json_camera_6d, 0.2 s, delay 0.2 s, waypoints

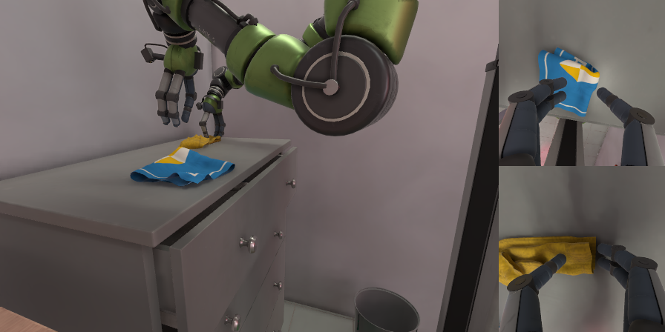R -145 -118 992, -4 99 15, 51 -11 85, 46, tips 0 -32 145, 12 31 146, -12 31 146. L -152 -107 550, -15 94 30, 22 -26 94, 45, tips 0 31 146, 12 -30 147, -12 -31 147. Base. Camera 328, -2 -97 -24
{"right": {"position": [-0.145, -0.118, 0.992], "rotation": [-0.859, -0.110, 0.499, 0.510, -0.112, 0.853], "gripper": 0.046, "thumb": [0.000, -0.032, 0.145], "index": [0.012, 0.031, 0.146], "middle": [-0.012, 0.031, 0.146]}, "left": {"position": [-0.152, -0.107, 0.550], "rotation": [-0.965, -0.205, 0.166, 0.218, -0.262, 0.940], "gripper": 0.045, "thumb": [0.000, 0.031, 0.146], "index": [0.012, -0.030, 0.147], "middle": [-0.012, -0.031, 0.147]}, "base": [0.000, 0.000, 0.000]}

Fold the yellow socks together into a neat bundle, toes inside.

{"right": {"position": [-0.144, -0.111, 0.994], "rotation": [-0.863, -0.107, 0.494, 0.504, -0.107, 0.857], "gripper": 0.046, "thumb": [0.000, -0.032, 0.145], "index": [0.012, 0.031, 0.146], "middle": [-0.012, 0.031, 0.146]}, "left": {"position": [-0.152, -0.107, 0.549], "rotation": [-0.967, -0.201, 0.158, 0.209, -0.266, 0.941], "gripper": 0.045, "thumb": [0.000, 0.031, 0.146], "index": [0.012, -0.030, 0.147], "middle": [-0.012, -0.031, 0.147]}, "base": [0.000, 0.000, 0.000]}
